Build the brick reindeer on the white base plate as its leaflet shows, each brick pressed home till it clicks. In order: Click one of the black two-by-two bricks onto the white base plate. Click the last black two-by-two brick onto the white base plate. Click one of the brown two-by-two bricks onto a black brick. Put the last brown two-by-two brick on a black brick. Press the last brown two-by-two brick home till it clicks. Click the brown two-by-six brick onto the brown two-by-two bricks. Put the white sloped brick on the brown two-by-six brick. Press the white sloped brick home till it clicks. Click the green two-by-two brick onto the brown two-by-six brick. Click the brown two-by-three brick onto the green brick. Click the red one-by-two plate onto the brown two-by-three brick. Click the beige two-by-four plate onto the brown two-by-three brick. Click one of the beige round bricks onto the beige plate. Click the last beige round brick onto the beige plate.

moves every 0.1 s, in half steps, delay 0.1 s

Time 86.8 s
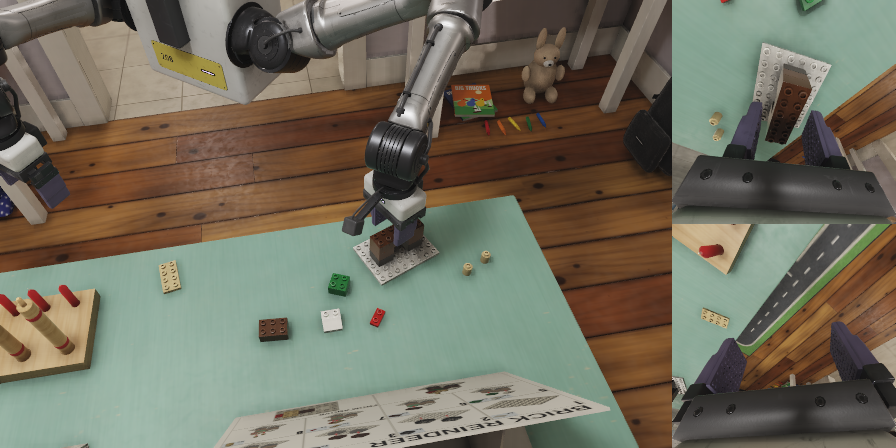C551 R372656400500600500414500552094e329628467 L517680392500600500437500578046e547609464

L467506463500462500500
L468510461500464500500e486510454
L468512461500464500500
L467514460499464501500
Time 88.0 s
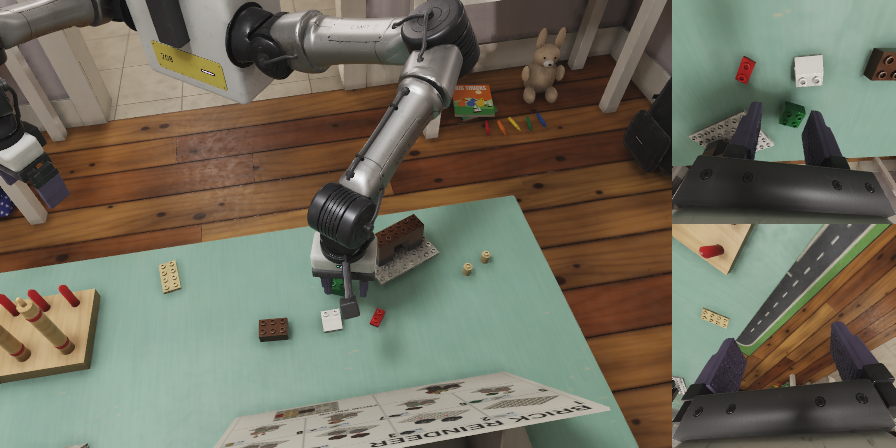C551 R372656400500600500414500552094e329628467 L497687368501600501400500508046e537619435

L472528469499470501500
L480532478500478500500
L489522488500488500500
hold
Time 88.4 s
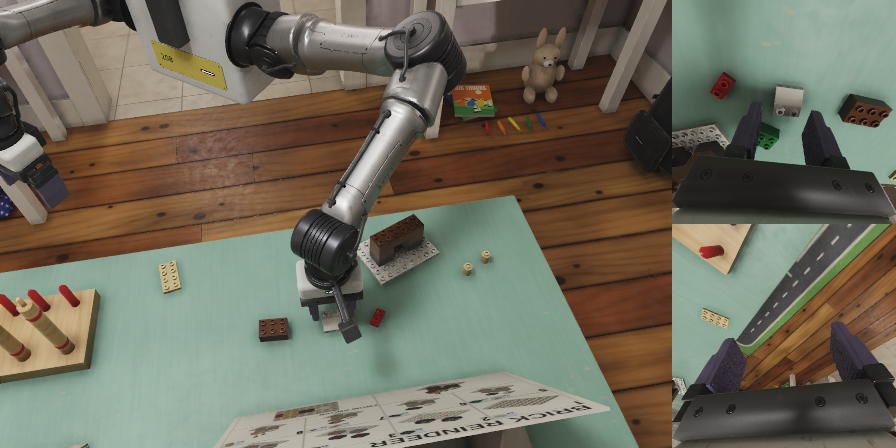C551 R372656400500600500414500552094e329628467 L492693361500600500401500486046e530620428

hold
hold
L501512499
L500526500
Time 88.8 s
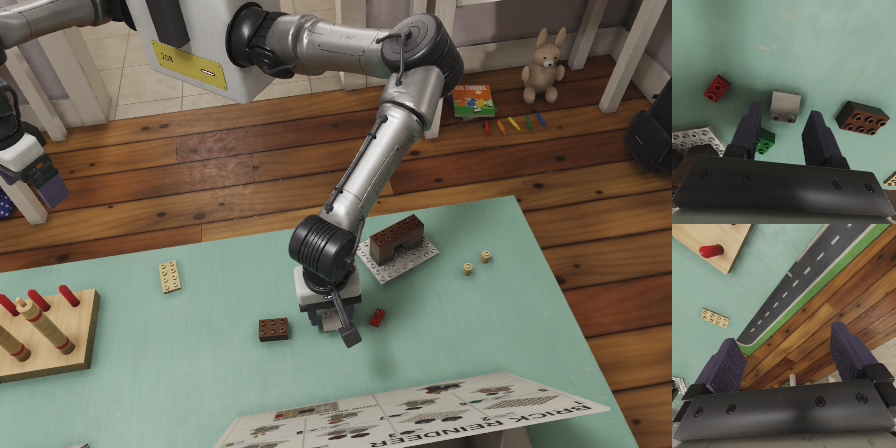C551 R372656400500600500414500552094e329628467 L491694360500600500401500485046e529620427

L500530500
L500526500
L500516500
hold
